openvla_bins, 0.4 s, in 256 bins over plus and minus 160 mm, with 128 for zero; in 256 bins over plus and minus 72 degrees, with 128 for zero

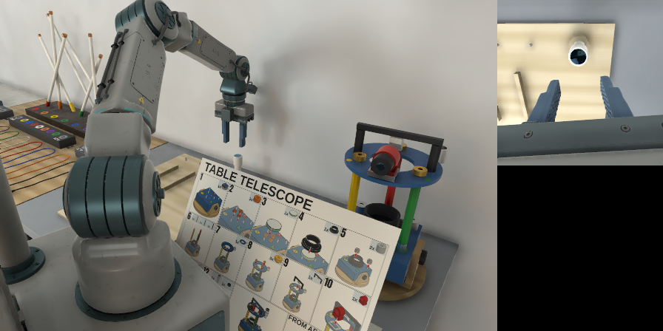R -44 -77 1171, -2 89 46, 85 26 -47, 48. Base. Camera 619, 1 -89 -45

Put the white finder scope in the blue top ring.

134 134 145 128 128 128 112 128 128 128
